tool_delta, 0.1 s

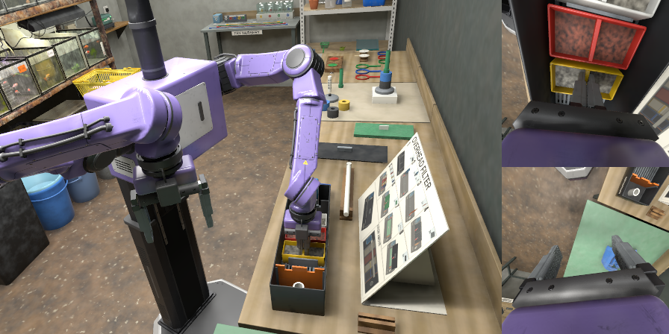R -168 412 485, 0 100 0, 96 0 27, 94. L 74 745 735, 0 100 0, 98 0 -21, 5. Base. Camera 791, -5 53 85, 100 10 0

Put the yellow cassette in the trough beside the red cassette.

R500500500 L500500501500500500517 B500500500
